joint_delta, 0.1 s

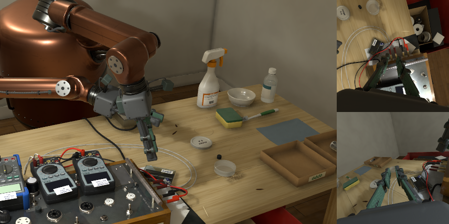R joints 99 0 -64 77 -125 20 23, 435 515 938, 7 98 -17, 100 -7 0, 18. L joints 137 20 117 82 46 75 37, 638 561 959, -10 26 -96, 97 23 -4, 26. Torso joints 185. Camera 1720 836 1659, -86 -19 -47, -25 97 7

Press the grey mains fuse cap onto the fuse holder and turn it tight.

R500499500499500500500500 L571552526606473408262500
